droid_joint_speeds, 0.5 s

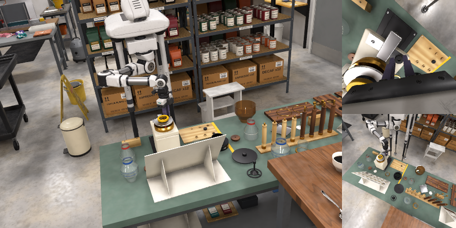R joints 58 96 -89 125 -84 87 19, 629 38 210, -1 1 -100, -75 67 1, 22. Torso joints 690. Base. Camera 2274 -204 1117, -87 14 -48, 22 97 -12

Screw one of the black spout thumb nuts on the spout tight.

[0.00, 0.11, -0.06, 0.00, 0.06, -0.11, 2.19, 1.00, 0.000, 0.000, 0.000, 0.000]
